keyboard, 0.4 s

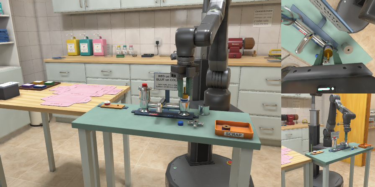R 173 255 889, 0 100 0, 88 0 48, 29. Camera 1175, -1 27 96, 100 3 0

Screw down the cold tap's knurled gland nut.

> s1 e38 z11
